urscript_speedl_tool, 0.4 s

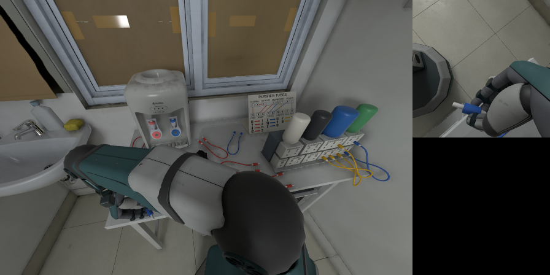R -189 468 176, 70 70 14, -64 70 -32, 8, tips 15 34 124, 21 58 125, 4 56 125. Base. Camera 1397, 0 66 75, 100 0 0

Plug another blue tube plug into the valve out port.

speedl(in_tool([0.044, -0.177, -0.180, -0.16, -0.04, 0.17]), a=5)
rq_move(255)
set_thumb([0.000, 0.000, 0.000])
set_index([0.000, 0.000, 0.000])
set_middle([0.000, 0.000, 0.000])
set_base([0.000, 0.000, 0.000])
